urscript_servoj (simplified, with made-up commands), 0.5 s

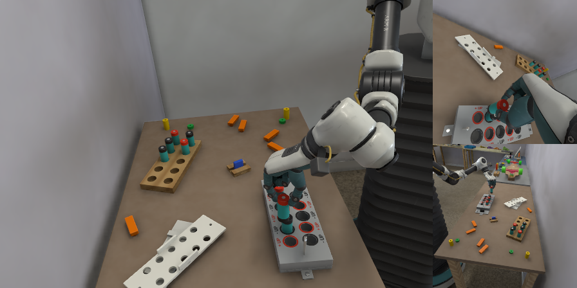R joints 42 -7 61 -44 -100 84, 568 -272 151, 0 0 -100, 4 -100 0, 10, tips 16 29 124, 15 63 126, 6 45 63, -10 43 55, -22 42 51. Torso joints 411. Base. Camera 1097 -84 667, -70 -45 -55, -48 87 -10
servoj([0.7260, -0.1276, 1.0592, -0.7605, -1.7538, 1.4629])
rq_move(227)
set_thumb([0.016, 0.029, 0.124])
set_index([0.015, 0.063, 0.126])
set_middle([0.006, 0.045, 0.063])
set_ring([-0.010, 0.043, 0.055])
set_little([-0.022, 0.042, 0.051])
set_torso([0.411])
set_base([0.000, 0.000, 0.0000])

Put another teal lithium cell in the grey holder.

servoj([0.7366, -0.1555, 0.8726, -0.7645, -1.6602, 1.6280])
rq_move(255)
set_thumb([0.017, 0.043, 0.120])
set_index([0.018, 0.048, 0.121])
set_middle([0.006, 0.044, 0.063])
set_ring([-0.010, 0.043, 0.056])
set_little([-0.021, 0.042, 0.051])
set_base([0.000, 0.000, 0.0001])
